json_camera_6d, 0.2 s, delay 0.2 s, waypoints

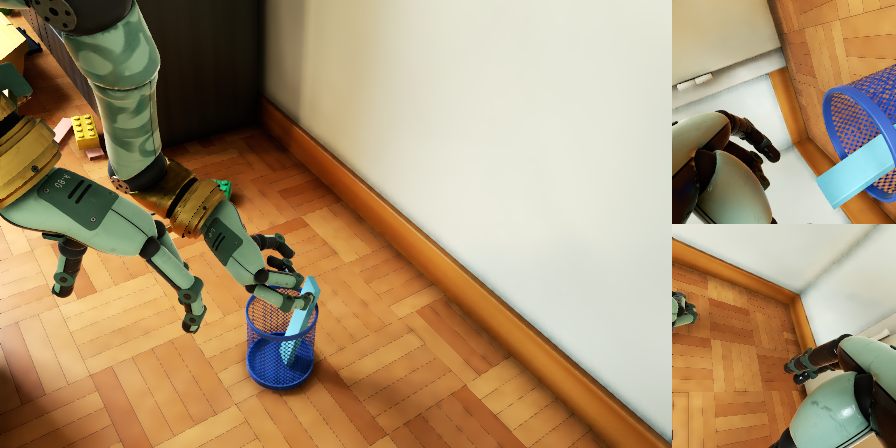R -152 54 437, -9 75 65, 98 17 -6, 81, tips 13 -10 103, 18 89 104, 3 90 105. L -38 56 644, 76 24 61, -36 -62 69, 38, tips 12 -5 96, 12 -74 96, 5 -37 59. Camera 606, 8 -76 -64
{"right": {"position": [-0.152, 0.054, 0.437], "rotation": [0.159, -0.633, 0.758, 0.983, 0.172, -0.063], "gripper": 0.081, "thumb": [0.013, -0.010, 0.103], "index": [0.018, 0.089, 0.104], "middle": [0.003, 0.090, 0.105]}, "left": {"position": [-0.038, 0.056, 0.644], "rotation": [-0.544, 0.744, 0.387, -0.360, -0.624, 0.694], "gripper": 0.038, "thumb": [0.012, -0.005, 0.096], "index": [0.012, -0.074, 0.096], "middle": [0.005, -0.037, 0.059]}}

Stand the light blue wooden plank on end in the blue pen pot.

{"right": {"position": [-0.152, 0.054, 0.437], "rotation": [0.156, -0.641, 0.751, 0.983, 0.177, -0.053], "gripper": 0.081, "thumb": [0.013, -0.010, 0.103], "index": [0.018, 0.089, 0.104], "middle": [0.003, 0.090, 0.105]}, "left": {"position": [-0.052, 0.030, 0.613], "rotation": [-0.543, 0.745, 0.387, -0.360, -0.623, 0.695], "gripper": 0.039, "thumb": [0.013, -0.004, 0.096], "index": [0.012, -0.074, 0.096], "middle": [0.005, -0.036, 0.062]}}
